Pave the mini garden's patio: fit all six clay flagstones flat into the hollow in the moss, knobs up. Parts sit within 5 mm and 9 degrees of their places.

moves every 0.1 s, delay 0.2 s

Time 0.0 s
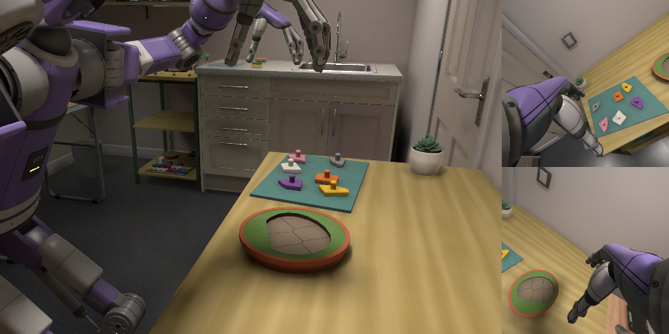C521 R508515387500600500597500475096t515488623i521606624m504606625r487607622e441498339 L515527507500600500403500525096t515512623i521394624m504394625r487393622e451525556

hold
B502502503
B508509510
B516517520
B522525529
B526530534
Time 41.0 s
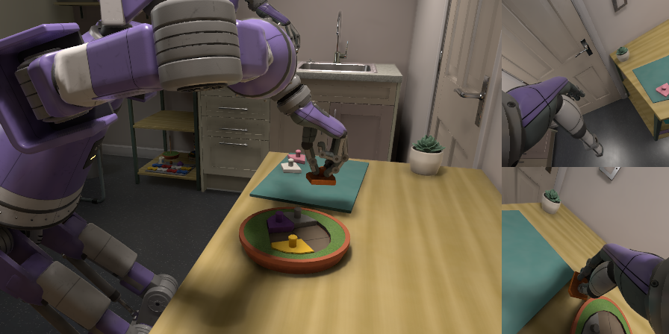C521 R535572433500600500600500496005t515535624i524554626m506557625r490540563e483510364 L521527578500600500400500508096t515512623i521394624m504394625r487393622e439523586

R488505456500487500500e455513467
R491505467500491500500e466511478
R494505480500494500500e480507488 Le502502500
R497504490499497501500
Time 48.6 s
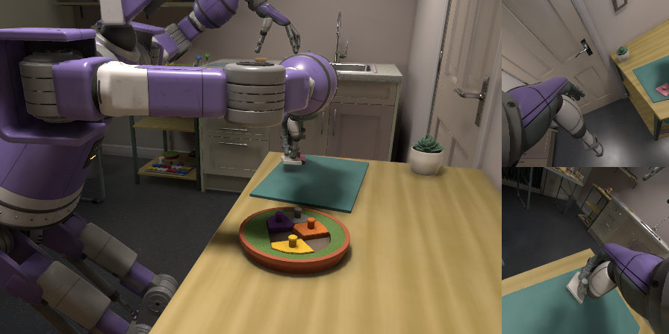C521 R527580492500600500474500597007t515535624i523557625m506557626r490541563e502530405 L521527578500600500400500508096t515512623i521394624m504394625r487393622e439523586

R494486453500521500500e485477446
R493495444500526501500e477481438
R492499438500529501500e469482437
R492500437500529501500e464485441
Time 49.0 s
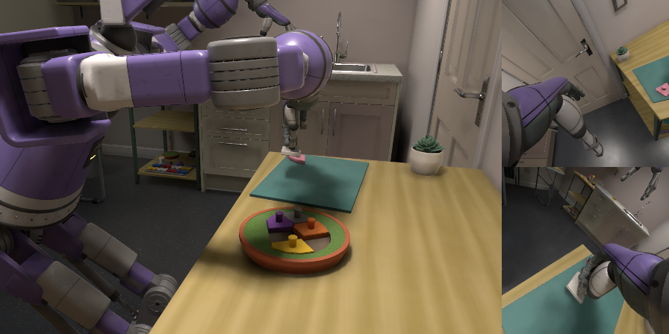C521 R525572477501600500499500600007t515535624i523557625m506557626r490541563e498520389 L521527578500600500400500508096t515512623i521394624m504394625r487393622e439523586

R492500438500529500500e460487447
R492500439500529500500e457490453
R491500439500529501500
R492501438499529501500
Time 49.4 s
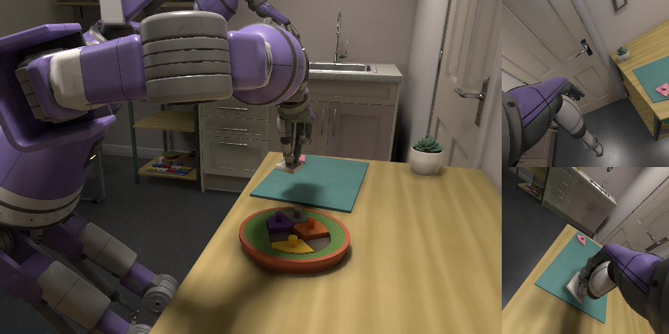C521 R522572449501600501542499591007t515535624i523557625m506557626r490541563e483513363 L521527578500600500400500508096t515512623i521394624m504394625r487393622e439523586

R493501438499529501500
R492503438499529501500t500502500r500500499
R493505442500527501500e453512476
R494506449499524500500
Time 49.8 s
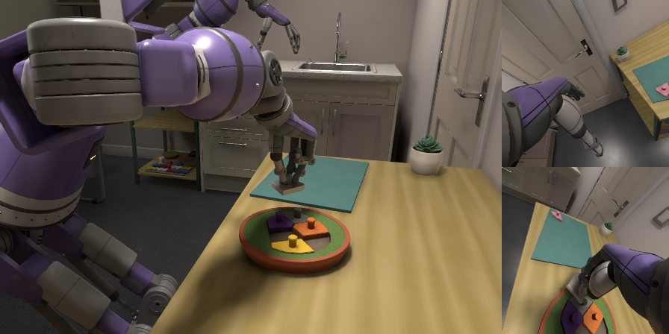C521 R518572423501600501576499565007t515535624i523557625m506557626r490541563e462515345 L521527578500600500400500508096t515512623i521394624m504394625r487393622e439523586

R496505462499518500500
R497505476499511501500
R499504489499505501500
hold
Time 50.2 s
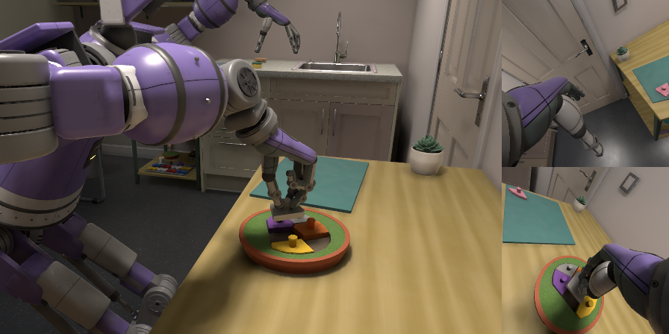C521 R516574403501600501593499538007t515534624i523557625m506557626r490541562e444520337 L521527578500600500400500508096t515512623i521394624m504394625r487393622e439523586

R500501499
hold
R500500500
hold
hold
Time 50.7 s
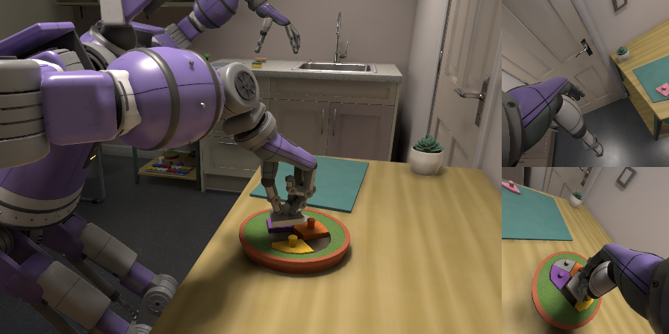C521 R515575401500600500594500535007t515534624i523557625m506557626r490541562e442521336 L521527578500600500400500508096t515512623i521394624m504394625r487393622e439523586

R500504500
R499508500499499499500
R499510500
R500510500499499499500
R500510500
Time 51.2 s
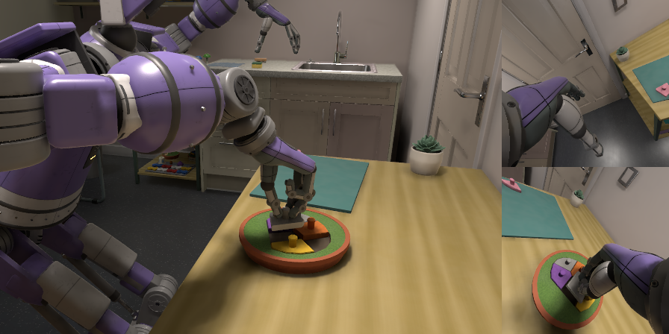C521 R515577401501600499593500536007t515534624i523557625m506557626r490541562e443522336 L521527578500600500400500508096t515512623i521394624m504394625r487393622e439523586

R500509500
R500508500
R500507500
R500506500
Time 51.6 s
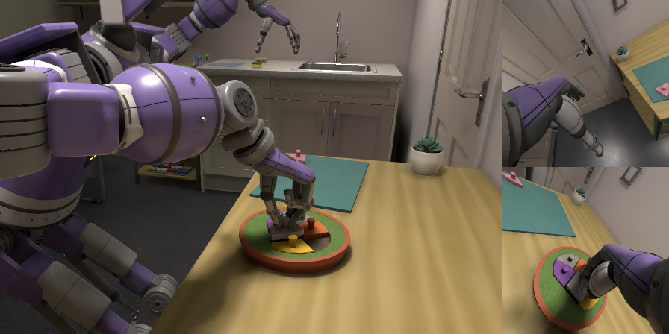C521 R515582401501600498593499537007t515534624i523557625m506557626r490541562e443523336 L521527578500600500400500508096t515512623i521394624m504394625r487393622e439523586

R500505501
R500504501
R500503500
hold
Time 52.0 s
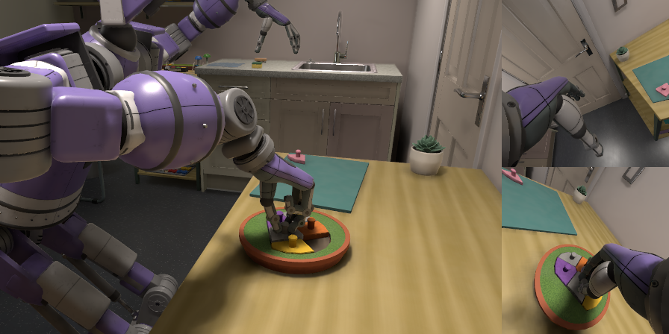C521 R515584402501600498593499537007t515534624i523557625m506557626r490541562e443524336 L521527578500600500400500508096t515512623i521394624m504394625r487393622e439523586

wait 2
Rt500502500m500499500
R500501500t500501500i500499500m500499500
R500500500t500499500i500501500m500501500
Rt500498500i500502500m500502500
R500499500t500497500i500503500m500503500
R500497500t500497500i500504500m500504500
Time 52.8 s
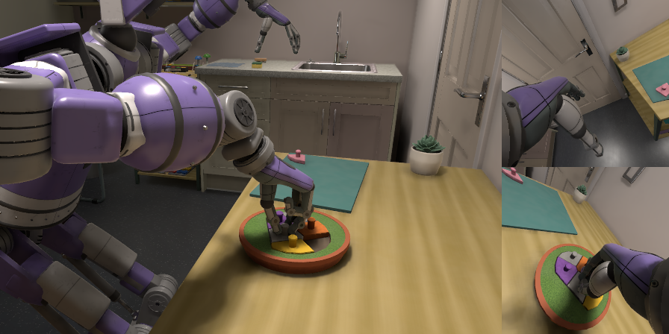C521 R515585402501600498593499537008t515534625i523557625m506557626r490541562e444524336 L521527578500600500400500508096t515512623i521394624m504394625r487393622e439523586

R500493500t500492500i500510500m500511500r500500501
R500488501499499500500i500509500r500499503
R501481505
R502477512500497500500e509488504
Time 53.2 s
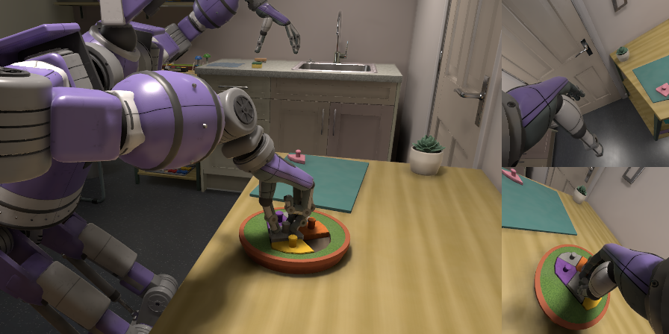C521 R515583402501600498593499537017t515530625i523562625m506562626r490541562e443524336 L521527578500600500400500508096t515512623i521394624m504394625r487393622e439523586

R504482526501494500500r500500501e521483509
R506490539500491501500m500500499r500500501e535484514
R509496550500489501500e546485522
R511499558501488500500e551485529
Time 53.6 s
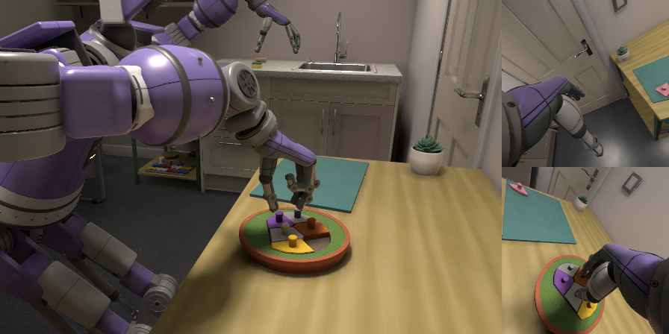C521 R516575407502600498591499541029t515525625i523568625m506569626r490540565e448519338 L521527578500600500400500508096t515512623i521394624m504394625r487393622e439523586

R510501560500487500500e550487533
R510500560500487500500e548491538
R510500562501486500500e545491543
R510500561501486500500
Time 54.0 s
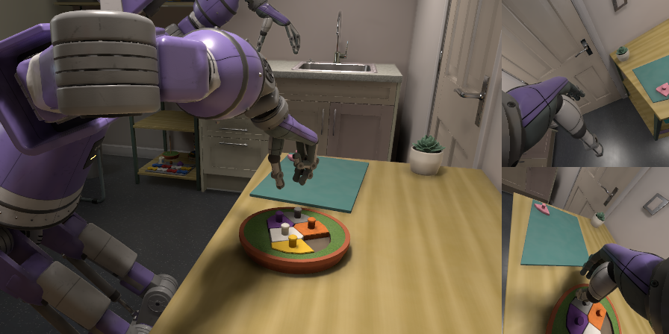C521 R520574431501600498582500557029t515524625i523568625m506569625r490540566e469513350 L521527578500600500400500508096t515512623i521394624m504394625r487393622e439523586

R510499560501487500500
R510500561501487500500
R511501561501486500500e528502550
R511501561501486500500e524504552
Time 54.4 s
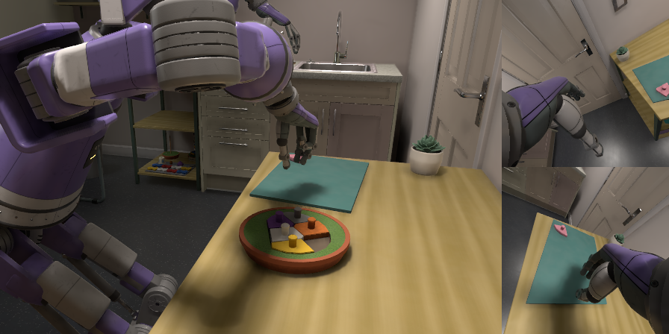C521 R524574457500600498569501572029t515524625i523569625m506569625r490540566e487510369 L521527578500600500400500508096t515512623i521394624m504394625r487393622e439523586

R511503560501487500500e520507553
R511506561501487500500e517513555
R510509559501487500500e513518555
R510511552501488499500e508521549
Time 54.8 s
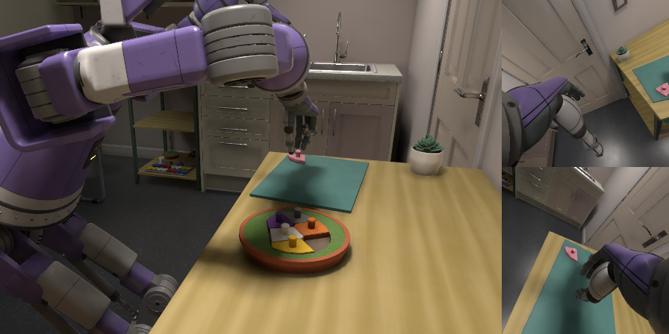C521 R529575484500600499553501585029t515524625i523569625m506569625r490540566e498512392 L521527578500600500400500508096t515512623i521394624m504394625r487393622e439523586

R508511543501491499500e504523540
R506511529500494499500e502526529
R504508516e500521514
R502505505501499499500e500511503
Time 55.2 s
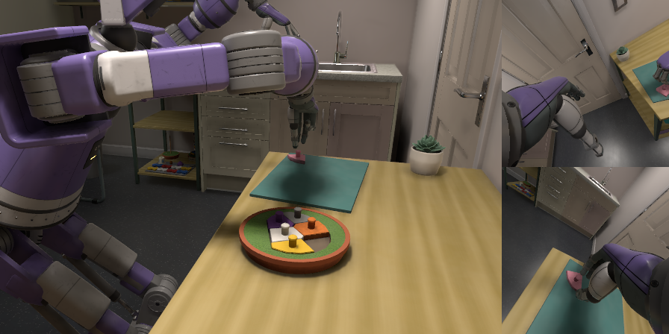C521 R532579507499600500538501593029t515524625i523569625m506569625r490540566e502521414 L521527578500600500400500508096t515512623i521394624m504394625r487393622e439523586

Re501506500
R500501499500500500500
hold
R501499500
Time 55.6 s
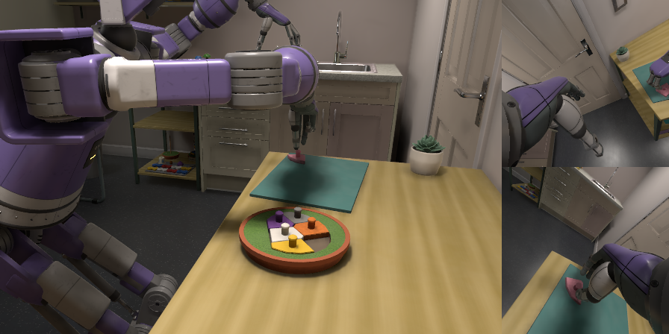C521 R533581511500600500535500594029t515524625i523569625m506569625r490540566e502527418 L521527578500600500400500508096t515512623i521394624m504394625r487393622e439523586

hold
R500501500t500504499i500498500m500498500
R500505500t500506499i500496500m500496500
R500509500t500506500
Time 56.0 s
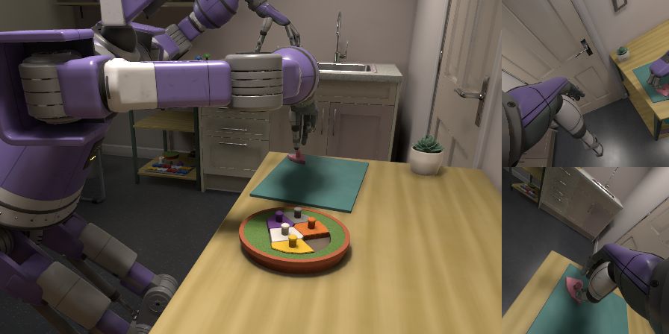C521 R534581511500600500535500594029t515524625i523569625m506569625r490540566e502527418 L521527578500600500400500508096t515512623i521394624m504394625r487393622e439524586

R501512500i500496500m500496500e499514499
R501512500t500503500i500496500m500496500e499516500
R500510500t500504500i500496500m500496500
R500506500t500504500i500496500m500496500
